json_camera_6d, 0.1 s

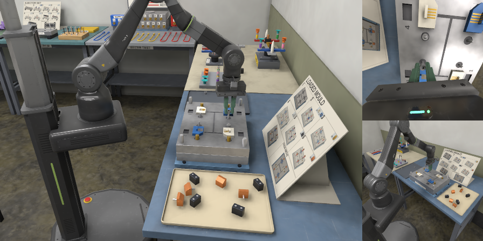R 196 -42 1221, 1 87 49, -100 3 -3, 15. Base. Camera 687, -2 -87 -49
{"arm": {"position": [0.196, -0.042, 1.221], "rotation": [0.044, 0.490, -0.871, -0.999, 0.034, -0.031], "gripper": 0.015}, "base": [0.000, 0.000, 0.000]}

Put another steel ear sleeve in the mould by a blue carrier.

{"arm": {"position": [0.195, -0.039, 1.222], "rotation": [0.044, 0.488, -0.872, -0.999, 0.035, -0.031], "gripper": 0.000}, "base": [0.000, 0.000, 0.000]}
